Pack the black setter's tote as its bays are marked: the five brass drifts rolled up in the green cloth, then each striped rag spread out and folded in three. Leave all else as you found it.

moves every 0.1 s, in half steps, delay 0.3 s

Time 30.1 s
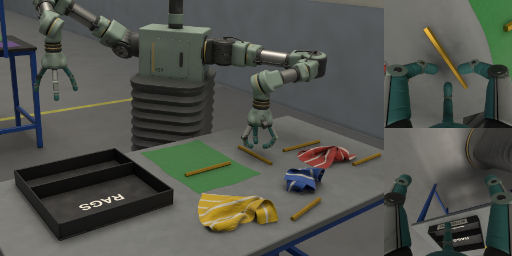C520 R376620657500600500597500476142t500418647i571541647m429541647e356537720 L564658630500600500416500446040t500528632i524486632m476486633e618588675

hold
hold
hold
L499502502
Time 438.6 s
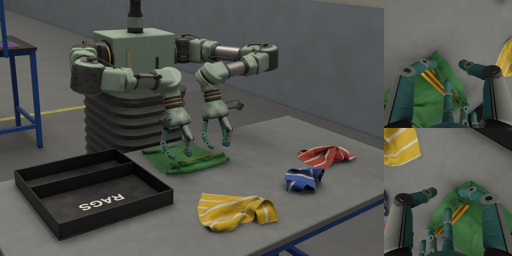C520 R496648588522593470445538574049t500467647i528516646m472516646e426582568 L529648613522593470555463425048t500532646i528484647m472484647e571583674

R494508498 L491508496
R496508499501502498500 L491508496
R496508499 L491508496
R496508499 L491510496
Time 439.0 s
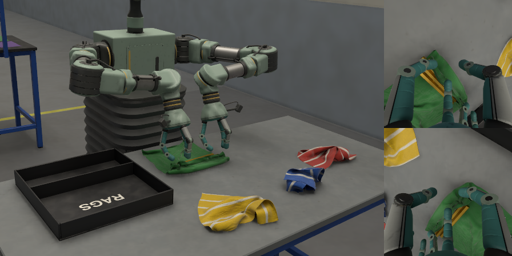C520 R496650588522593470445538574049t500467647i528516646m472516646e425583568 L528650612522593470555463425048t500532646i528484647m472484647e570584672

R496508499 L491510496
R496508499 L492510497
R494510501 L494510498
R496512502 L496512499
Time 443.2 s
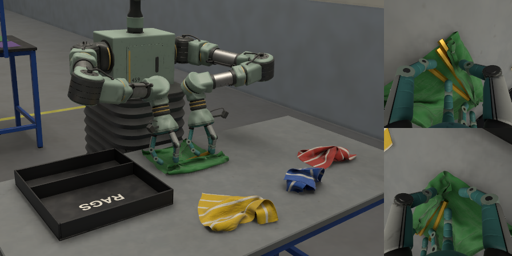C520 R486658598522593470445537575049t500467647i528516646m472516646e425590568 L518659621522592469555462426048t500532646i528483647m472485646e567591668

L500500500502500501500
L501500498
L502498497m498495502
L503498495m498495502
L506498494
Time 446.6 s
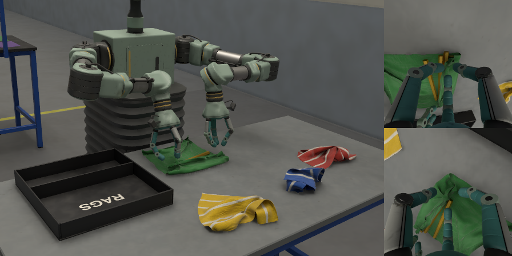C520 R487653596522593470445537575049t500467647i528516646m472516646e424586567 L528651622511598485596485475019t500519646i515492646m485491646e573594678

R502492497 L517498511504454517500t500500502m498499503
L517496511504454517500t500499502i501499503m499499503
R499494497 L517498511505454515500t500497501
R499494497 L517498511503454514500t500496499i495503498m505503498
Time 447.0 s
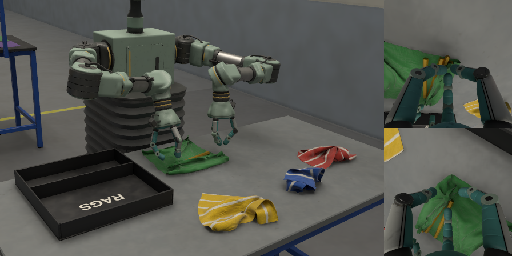C520 R488653595522593470445537575049t500467647i528516646m472516646e424585567 L531651623505599489600495500008t500514644i509495643m491495644e574597682

R501494496 L517498511502454516500t500489494i485509491m515509491
R501494496 L517500511502454516500t500496500i497502500m504502500
R501494496 L515502510504454517500
R501494496 L512506510504456517500t500499502i500500502m501500502
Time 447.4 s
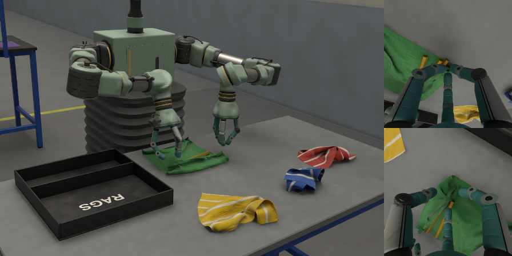C520 R488652595522593470445537575049t500467647i528516646m472516646e423585567 L534651625499600492597503526008t500513646i510494646m490494646e576601686

R504494493 L512518508502466511500t500496501i497501501m503502501
R507494490 L512530508502478508500t500495500i496502500m504502500
R509494487 L508542505t500497498i497502498m504502498
R509496487 L505546503t500494497i494504497m507504496
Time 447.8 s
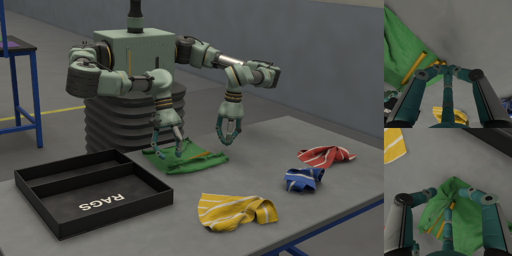C520 R488651594522593470445537575049t500467647i528516646m472516646e423585567 L536651626492599492586511550001t500509647i508496646m493496646e577605690

R508496488 L499542502500498500500i494504497
R504498493 L497530501
R502498497 L497516501
Li494503497
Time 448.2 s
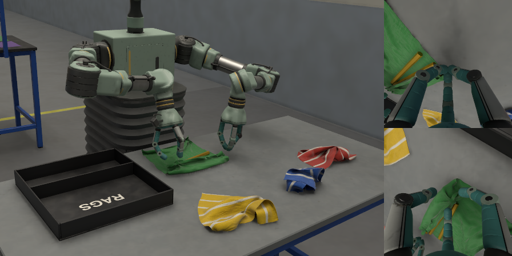C520 R490651592522593470445537575049t500467647i528516646m472516646e423584567 L538658627489599492580514558000t500508647i507496647m494496647e576610694

hold
hold
hold
L497498501
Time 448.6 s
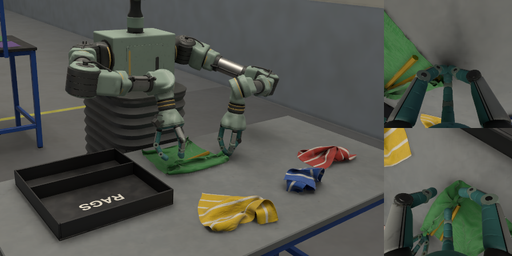C520 R491651590522593470445537575049t500467647i528516646m472516646e422584567 L538662627489599492580514559000t500507647i507496647m494496647e576612694

L494498498
L492498497
L489498495
L487498494
L487498494
L487498494
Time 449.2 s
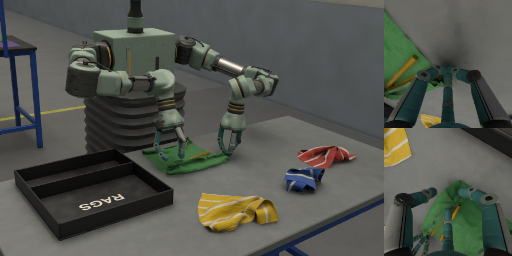C520 R491651590522593470445537575049t500467647i528516646m472516646e423584567 L537662627489599492580514558000t500507647i507496647m494496647e576612694

L487498494i495503497m506503497
L485498493
L485498493
L487498491
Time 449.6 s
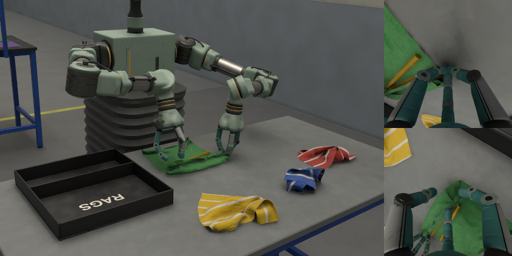C520 R491651590522593470445537575049t500467647i528516646m472516646e423584567 L536662626489599492580514559000t500507647i507496647m494496647e575613692

L487498491t500487492i484509489m517510488
L487498491t500477486i473515479m528516478
L487498494t500474482i469518472m532519471
L487498494m531518472
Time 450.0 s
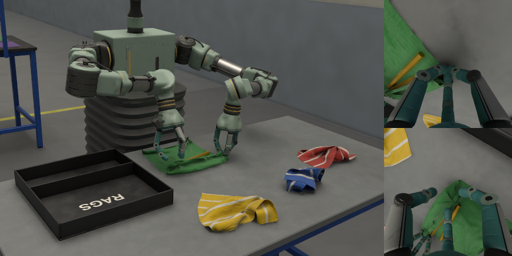C520 R491651590522593470445537575049t500467647i528516646m472516646e423584567 L534662624489599492580514558000t500507647i507496647m494496647e574613689

L487498494i470517473
L485498493
L485498493
L487498494
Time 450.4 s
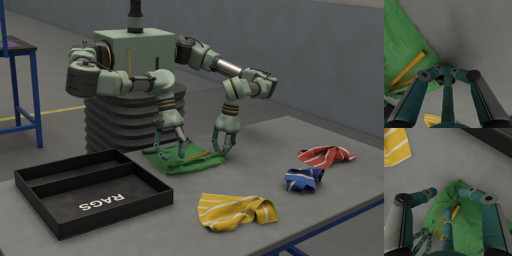C520 R491651590522593470445537575049t500467647i528516646m472516646e423584567 L532662623489599492580514559000t500506647i505497646m495497647e573613688

L491498496
hold
hold
hold
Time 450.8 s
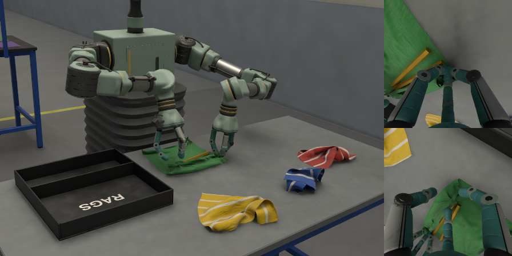C520 R491651590522593470445537575049t500467647i528516646m472516646e423584567 L530662622489599492580514558000t500506646i505497646m495497647e572614686

hold
L499490502
L501482503498500499500t500475483i470517474m530518473
L501476503498506496500t500481488i477513482m523514481
L501472503497514493500t500494496i491505494m509505494
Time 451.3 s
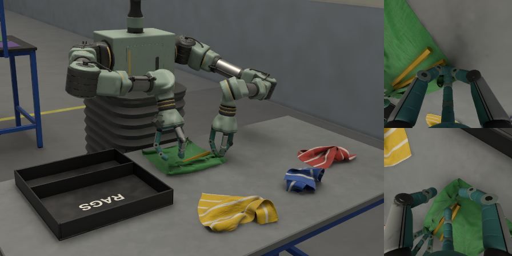C520 R491651590522593470445537575049t500467647i528516646m472516646e423584567 L530662621489599492580514558000t500506646i505497646m495497647e572614685

L496474502495520492500t500505500i504497500m496498500
L494478501494526491500t500504500i503498500
L493480500493528488500t500507500i506496500m493496500
L491480499493530488500t500504500i503498500m496498500
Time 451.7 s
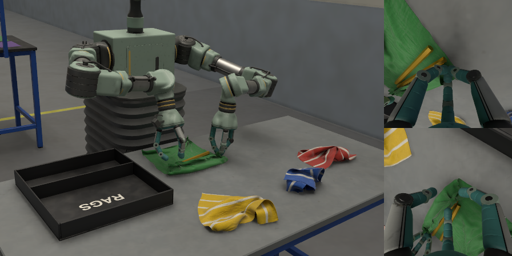C520 R491651590522593470445537575049t500467647i528516646m472516646e422584567 L530658621491599491584512554000t500508647i507497646m494496647e573611685

L491480499493530488500t500507500i506496500m494496500
L491480499493528488500t500503500i504498500m496498500
L491480499493528488500t500506500i506496500m494497500
L491480499493528488500t500503500i504498500m496498500
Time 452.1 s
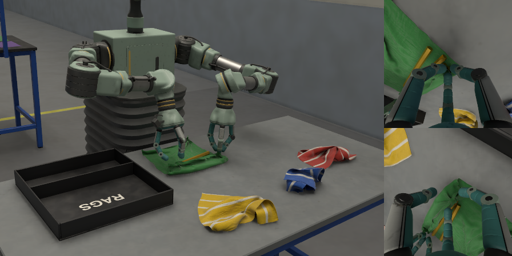C520 R491651590522593470445537575049t500467647i528516646m472516646e422584567 L529656621495599489591509541010t500514647i511494646m489494647e573608684

L491482499495530490500t500506500i505497500m495497500
L491482499495528490500t500504500
L493484500494524491500t500504500i504498500m496498500
L494488501495518492500
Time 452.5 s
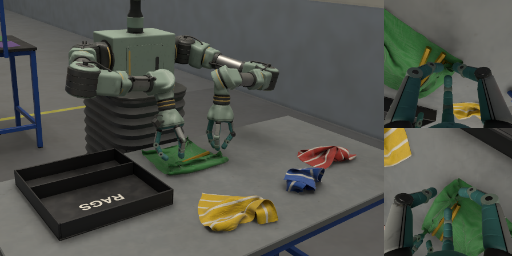C520 R491651590522593470445537575049t500467647i528516646m472516646e423584567 L528653621499599485597505526022t500519647i516490646m483491646e573604682

hold
L497494501499506497500
hold
hold
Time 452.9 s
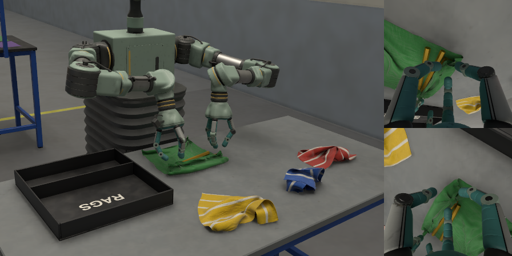C520 R491651590522593470445537575049t500467647i528516646m472516646e423584567 L527651620502598483599500513031t500524647i520488646m480488646e574601681

hold
L501500506501496503500
L503502509502492504500t500495498i495503498m506503498
L508504513503486507500t500497500i498501500m503501500
L509506515505482508500t500496499i495503498m505503498
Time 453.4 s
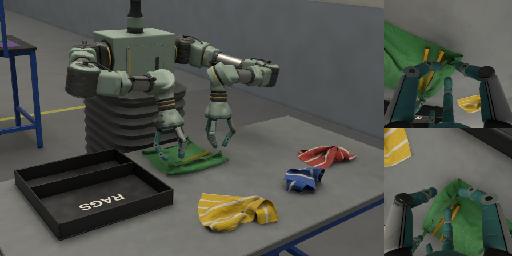C520 R491651590522593470445537575049t500467647i528516646m472516646e423584567 L527651620502598483599499511032t500524647i521488646m479488646e573601681

L512508518505478510500t500490496i487508494m513508494
L511508519507478512500t500497501i498501501m503502501
L513508520507478512500t500499502i500500503
L511508519507478512500t500501503i502498504m498499504
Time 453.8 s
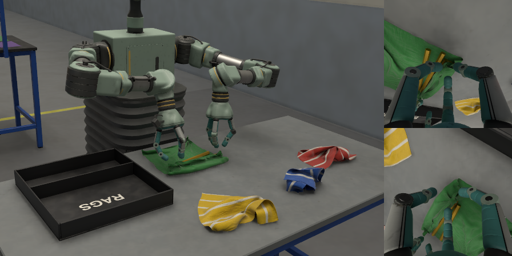C520 R491651590522593470445537575049t500467647i528516646m472516646e423584567 L528652622500599485598503519023t500520646i517490645m484491645e574603684

L513508520507476512500t500497501i498501502m502501502
L511510519507476512500t500495500i496502500m504502500
L512510518507476512500t500494500i495503500m505503500
L511512517507478512500t500494500i495503500m505503500
